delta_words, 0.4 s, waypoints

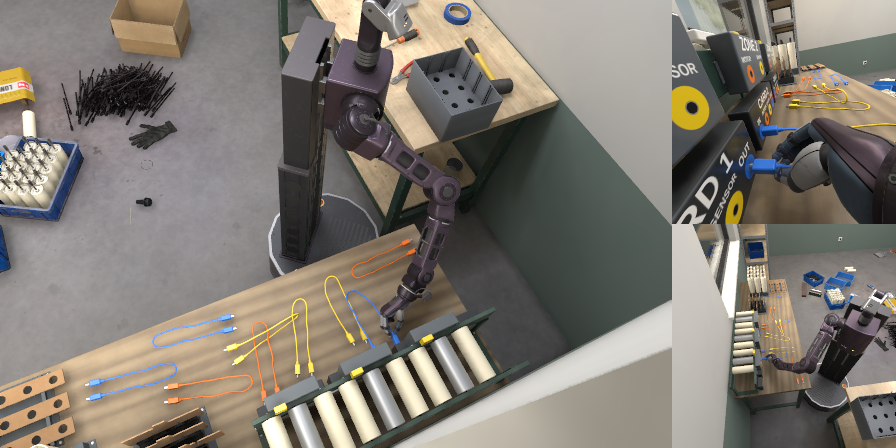R 284 1428 424, 12 64 -76, -99 0 -15, 1, tips 8 33 103, 21 48 105, 6 44 106, -8 33 50, -17 33 45. Base. Camera 2232, 7 87 49, 100 -8 0

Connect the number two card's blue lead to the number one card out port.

R right 1 up 2 near 8 tipaway 0 close 1t507518493i498489496m498489494r499501499l500501499 B500500500
